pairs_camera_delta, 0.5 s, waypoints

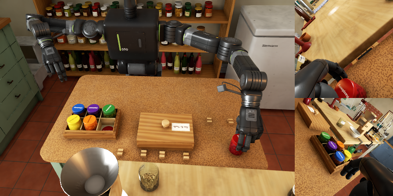R -398 -104 1048, 13 85 50, 45 40 -80, 63, tips 15 8 125, 24 85 126, 7 86 126, -10 40 66, -22 39 60. L 336 155 823, 4 75 66, 16 -66 74, 56, tips 15 -10 125, 23 -82 126, 6 -80 125, -10 -40 66, -21 -39 59. Base. Camera 1590, -3 -75 -66

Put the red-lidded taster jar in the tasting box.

R: position x=+0 y=+0 z=+0 rotation rx=+0.0 ry=+0.0 rz=+0.0 thumb thumb_x=+0 thumb_y=+0 thumb_z=+0 index index_x=+0 index_y=+0 index_z=+0 middle middle_x=+0 middle_y=+0 middle_z=+0 ring ring_x=+0 ring_y=+0 ring_z=+0 little little_x=+1 little_y=+0 little_z=+0 | L: position x=+0 y=+0 z=+0 grip=-9 thumb thumb_x=+0 thumb_y=-6 thumb_z=+0 index index_x=+0 index_y=+8 index_z=+0 middle middle_x=+0 middle_y=+4 middle_z=+0 ring ring_x=+0 ring_y=+0 ring_z=+0 little little_x=+0 little_y=+0 little_z=+0
